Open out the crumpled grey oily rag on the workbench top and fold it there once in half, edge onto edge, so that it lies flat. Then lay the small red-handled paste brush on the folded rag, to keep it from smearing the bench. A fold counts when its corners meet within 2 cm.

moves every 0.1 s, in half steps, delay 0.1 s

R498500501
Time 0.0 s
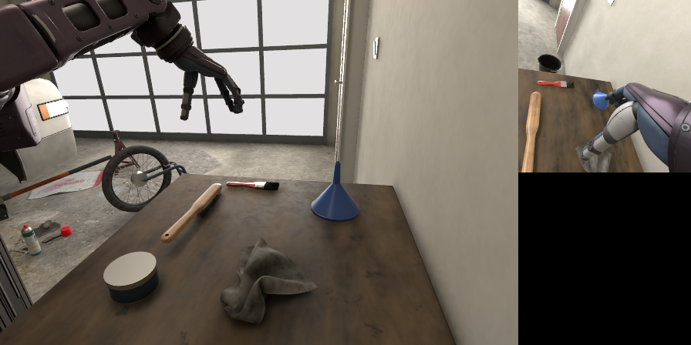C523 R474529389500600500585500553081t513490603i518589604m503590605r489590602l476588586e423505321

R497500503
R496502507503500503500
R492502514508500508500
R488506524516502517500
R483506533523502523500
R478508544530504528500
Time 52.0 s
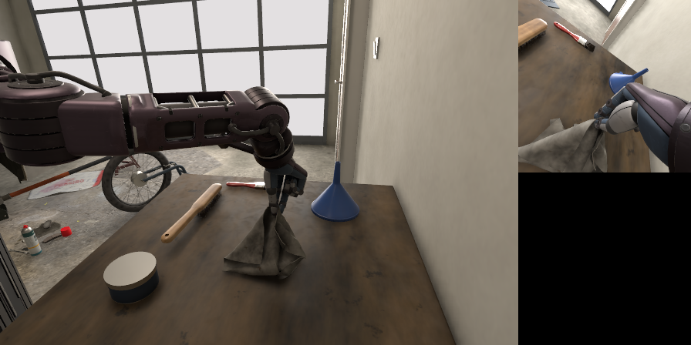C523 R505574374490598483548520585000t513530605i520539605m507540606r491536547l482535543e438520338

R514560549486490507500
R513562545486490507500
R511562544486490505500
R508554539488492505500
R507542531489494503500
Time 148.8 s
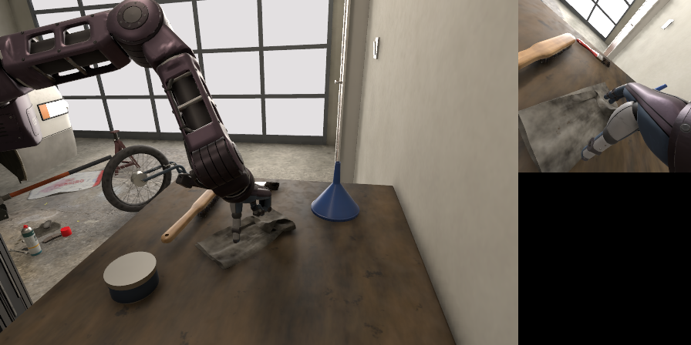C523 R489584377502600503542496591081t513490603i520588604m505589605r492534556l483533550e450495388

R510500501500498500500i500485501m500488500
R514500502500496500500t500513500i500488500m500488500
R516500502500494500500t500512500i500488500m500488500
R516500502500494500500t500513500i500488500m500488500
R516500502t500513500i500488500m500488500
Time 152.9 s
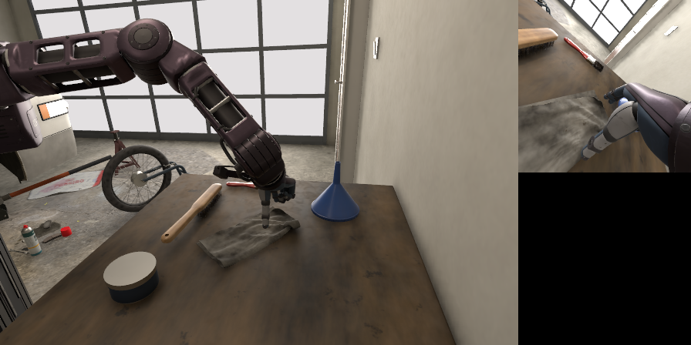C523 R503584389502600505534494594081t513490603i520589604m505590605r492534555l482533550e451502391

hold
R498500501500496500500t499512501i499490501m500489500
R499502502500492500500t499513501i499488501m500488500
R503502505498490499500t500511501i500487500m500489500
R503504505498490501500i500489500m500489500
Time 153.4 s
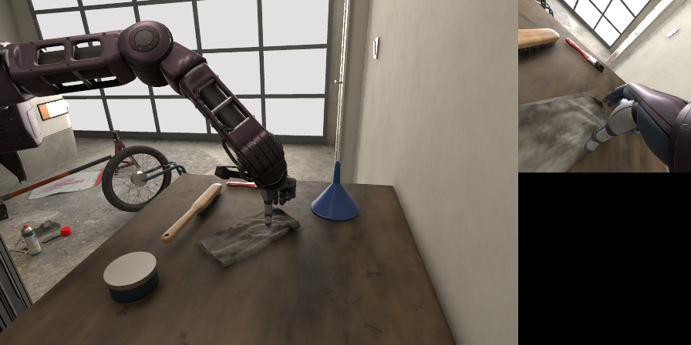C523 R503585390502600505530495595064t512501606i520577605m505579605r492534555l482533550e451504391

R503502505498490501500t500503499i500488500m500488500
R503502505498492499500t500503498i500488500m500488500
R503502505498492499500t500508499i500488500m500488500
R503502505498490499500t500510500i500488500m500487500
R503502505500490500500t500511500i500492500m500488500
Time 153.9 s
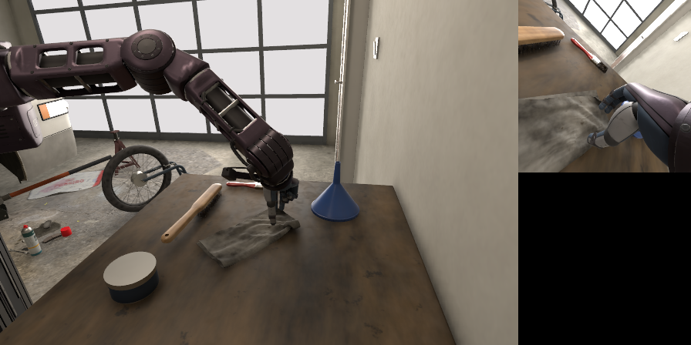C523 R505586391501600503523497597036t513511605i520558606m505560606r492534555l482533550e451507390

R501502502500492500500t500511500i500494500m500494500
R499500502t500511500m500496500
Rt500503499i500497499m500497499
Rt501517495i499490497m500490496r500500498l500500499
Rt500505499i500497499m500497499r500501500l501500500
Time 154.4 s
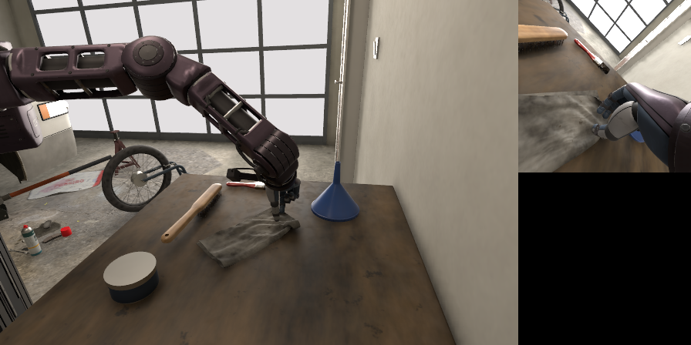C523 R505586391501600503519497598013t513525604i520550604m505550604r492534555l482533550e452509390

Rt502519493i499492497m499492496r500500499l500500499
R499498510500502500500t501512496i499496498m500497498
R501498529498508499500t500502499i500502500m500502500
R501498550498516501500t499487504i501510502m501511503r500500501l500500501
R504496565498522501500t499484504i501512502m500513503
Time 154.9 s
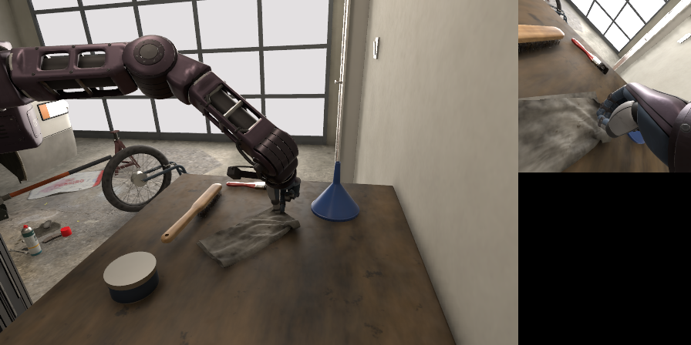C523 R506586395501600503524497597002t513534601i519549604m505549603r492534554l482533549e451508393

R503504561498522499500t499487503m500509502e491498551
R502516542i500504501e491520543
R499528520500506500500e496534522
R498534508
R498526499
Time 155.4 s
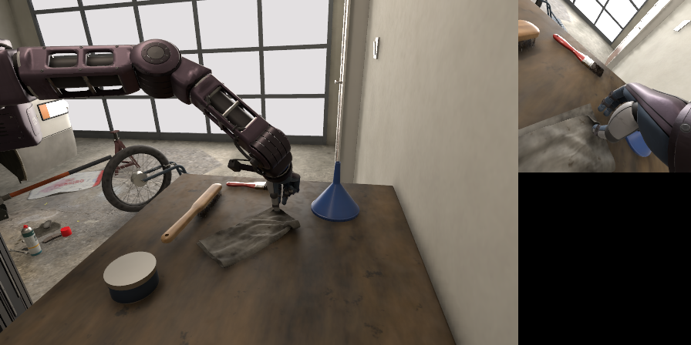C523 R507590404500600502534498594024t512521604i520558605m505557605r492534555l482533550e449512401

R498512499
hold
hold
hold
Rt500505500i500495500m500495500
hold
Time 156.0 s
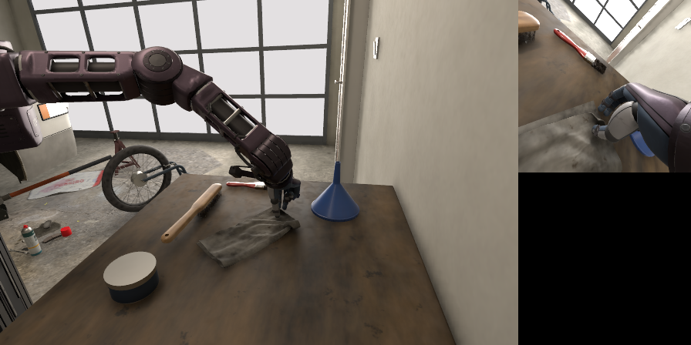C523 R507592404500600502534498594024t512521604i520557605m505557605r492534555l482533550e450513401

Ri500494500m500495500
Rt500503500i500494500m500495500
Rt500503500i500494500m500495500
Rt500503500i500494500m500495500
Rt500504500i500494500m500495500
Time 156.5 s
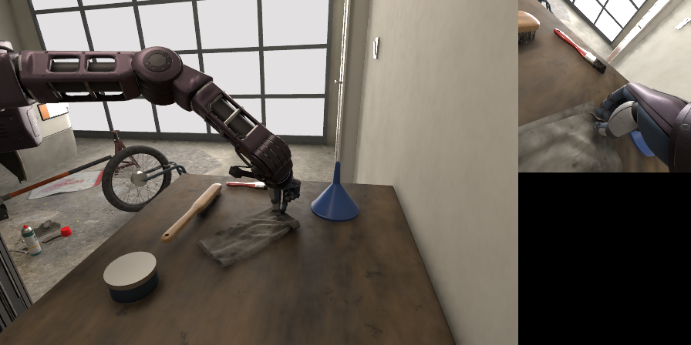C523 R507592404500600502534498594009t513527604i520548606m505549605r492534555l482533550e450513401

Rt500504500i500494499m500495500
Rt500504500i500493498m500495500
Rt500504500i500494498m500495500
Rt500505500m500494500
hold
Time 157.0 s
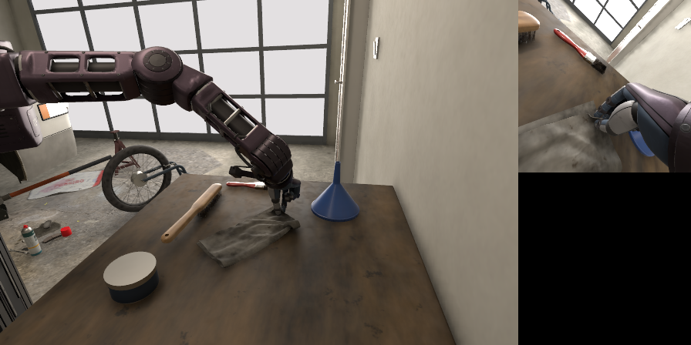C523 R507592404500600502534498594000t512530605i521541605m505543606r492534555l482533550e450513401

Rt500504499i498500500m500497498
Rt501510497i498497499m499495497r500500499l501500499
Rr500500497l501500498
hold
Rl500500498
Rr500500498l500500498
Rr500500498
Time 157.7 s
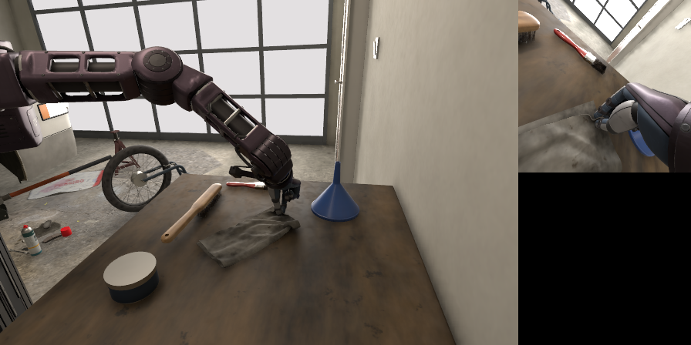C523 R507592404500600502534498594000t511531605i521541605m505541606r492534551l482533547e450513401

Rl500501498
R496494501r500501498
R493486504
R492478506
R491474510499500498500
R491476512
R490480516
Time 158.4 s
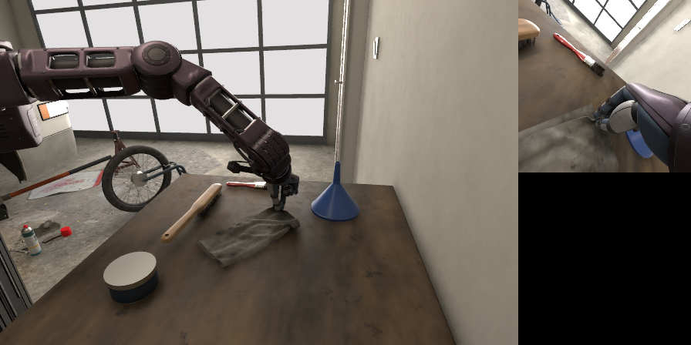C523 R506589405501600501534498594000t511531605i521541605m505541606r492535550l482534545e449509404

R487484517
R486488521
R486490521
R486492521
R487494517
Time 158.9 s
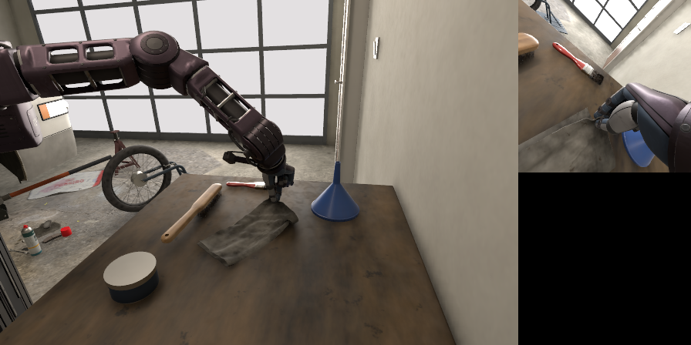C523 R503586410501600501534498594000t511531605i521541605m505541606r492535550l482534545e447505408

hold
hold
hold
R495486497
R493476494499500502500
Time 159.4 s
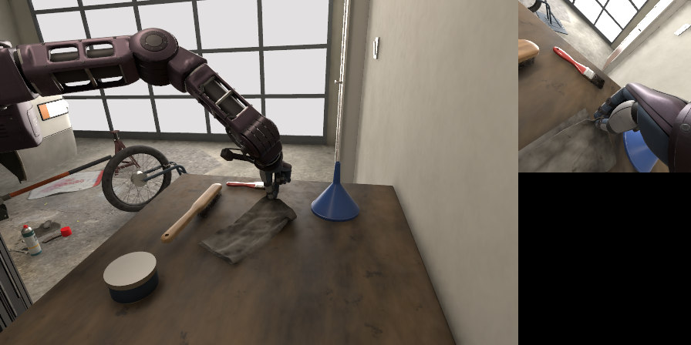C523 R502585411501600501534498594000t511531605i521541605m505541606r492535550l482534545e446504410

R488474497
R485484500499502502500
R487504509
R490522514
R492536516
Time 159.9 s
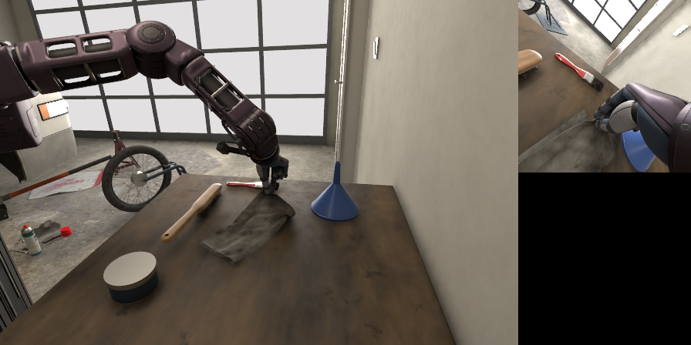C523 R500584412500600501535499594000t511531605i521541605m505541606r492535550l482534545e445503412

R494536515e502520499
R493536513
R494530509
R494520507
hold
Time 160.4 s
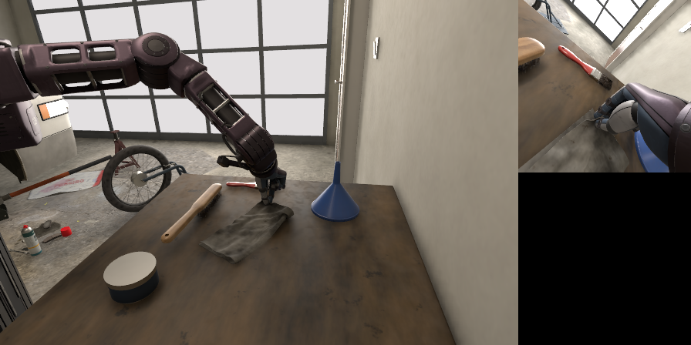C523 R499591414500600501535499594000t511531605i521541605m505541606r492535550l482534545e446508412

R498500501
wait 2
Rt502508498i498498500m500496498
Rt501502499i499503501m501503499r500500502l500500501
Rt501496499i500510500m500509499r500499504
Rt501494499i500510500m500511499r500499503l501498503
Ri500511500m500509500
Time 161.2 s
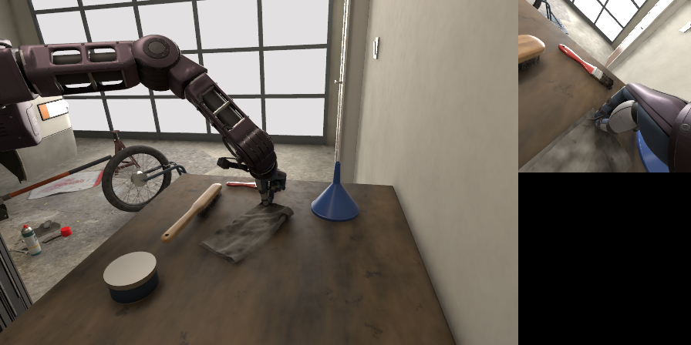C523 R499592414500600501535499594003t512530604i520546606m505547605r492534552l482534546e446508412

Ri500506500r500500502l500499502
Ri500502500l500500501
hold
Rr500500501l500500501
hold
R498492501
R498480501l500501501
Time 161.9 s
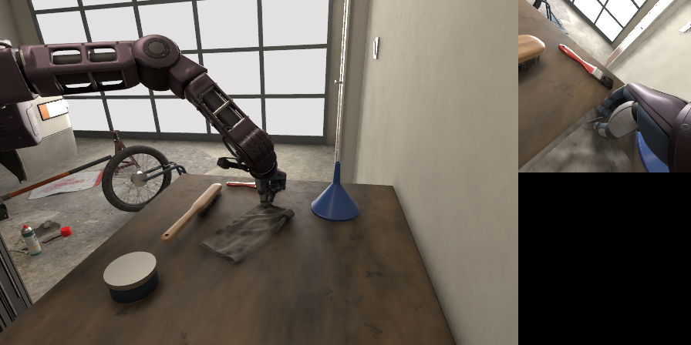C523 R499592414500600501535499594015t513525604i520553606m506554605r492534555l482532550e446508412

R497468497500498500500
R496466493501496498500
R494472484502490499500
R492480473502482501500
R491486463502474501500
